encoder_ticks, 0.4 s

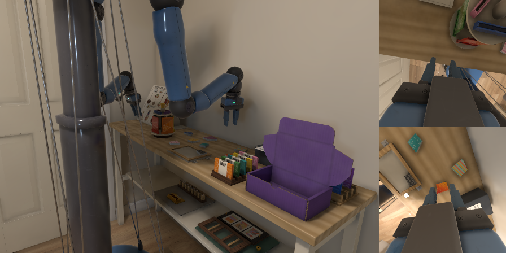R joints 11 5 111 7 -110 -64, 471 -269 999, 13 9 -99, 82 -57 5, 36. L joints 24 -7 119 11 -97 -38, 418 318 972, 29 -8 -95, -30 -96 -1, 36. Torso joints 806. Base. Camera -573 -799 1253, 78 58 -23, 60 -80 2
2177,2106,3314,2127,795,1323,36,2319,1964,3396,2175,939,1612,36,806,0,0,2048

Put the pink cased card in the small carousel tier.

2350,2118,3267,2106,799,1084,36,2319,1964,3396,2175,939,1613,36,806,0,0,2048
